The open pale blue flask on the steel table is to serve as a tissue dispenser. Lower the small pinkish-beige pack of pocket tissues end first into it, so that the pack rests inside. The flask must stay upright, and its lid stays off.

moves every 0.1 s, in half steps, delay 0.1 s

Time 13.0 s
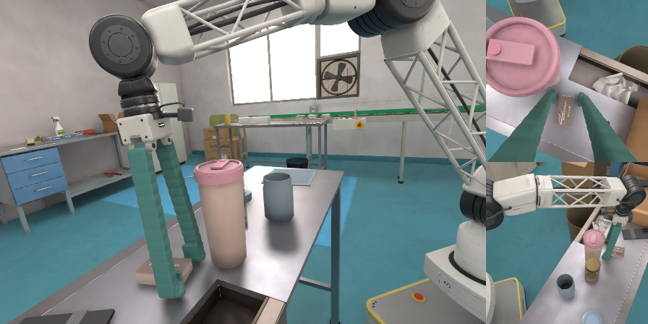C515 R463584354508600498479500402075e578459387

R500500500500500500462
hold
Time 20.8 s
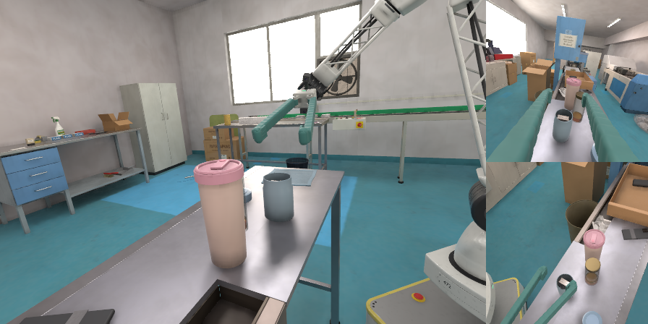C515 R525528420455533417412497547110e657423439

R502494504
R500500500498502500500
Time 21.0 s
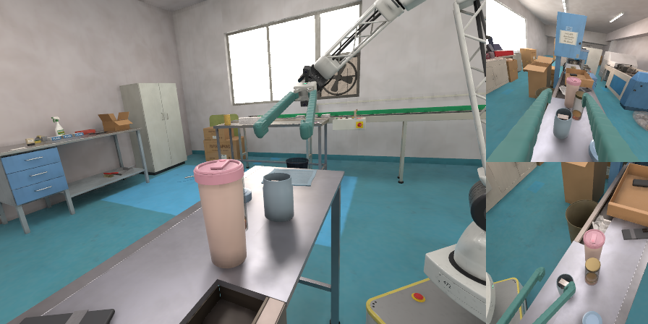C515 R525527422455535418412497547110e657423439

hold
R500500498500500500500
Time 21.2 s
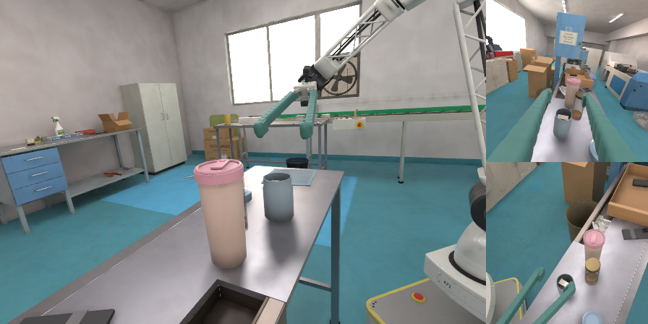C515 R525526422455534418412497548110e658423439

hold
hold
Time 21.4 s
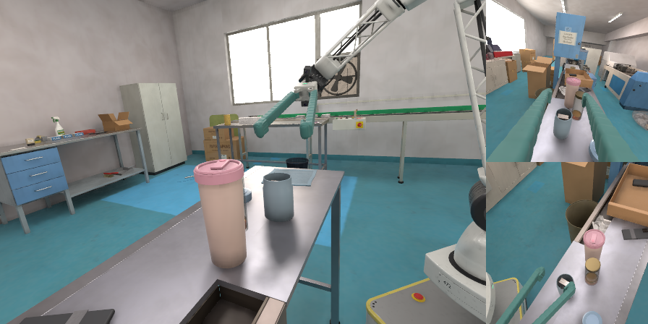C515 R525527421455534418412497547110e658423439

hold
hold
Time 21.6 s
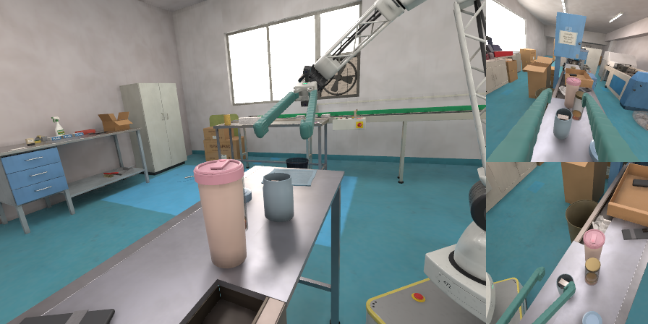C515 R525527421455534418412497547110e658423439

hold
hold
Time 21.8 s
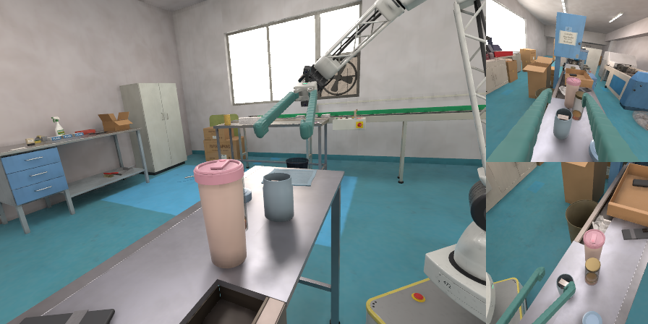C515 R525527421455534418412497547110e658423439

hold
hold
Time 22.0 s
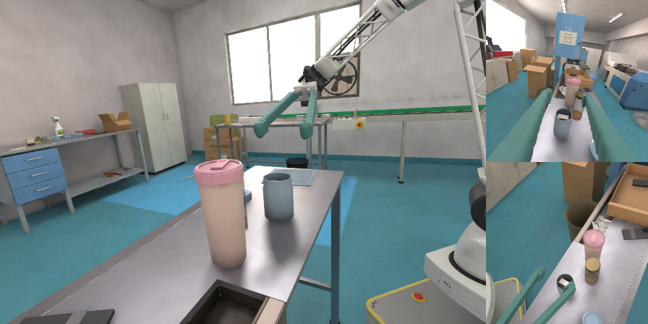C515 R525527421455534418412497547110e658423439

hold
hold
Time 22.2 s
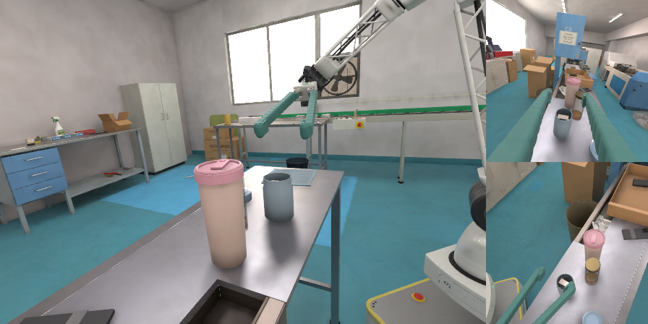C515 R525527421455534418412497547110e658423439

hold
hold
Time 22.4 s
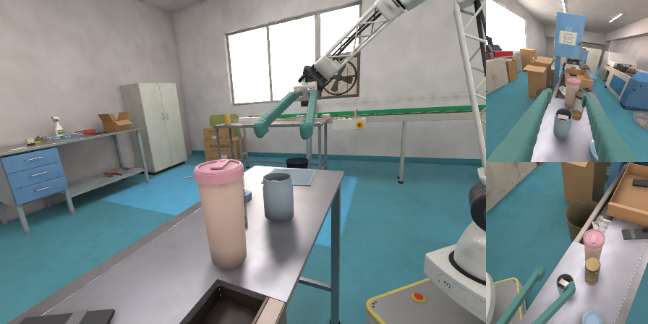C515 R525527421455534418412497547110e658423439

hold
hold
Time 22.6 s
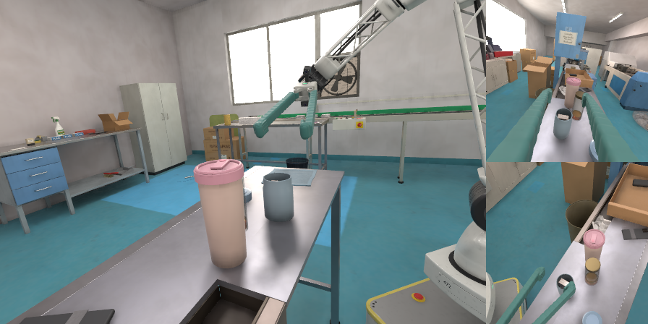C515 R525527421455534418412497547110e658423439

done
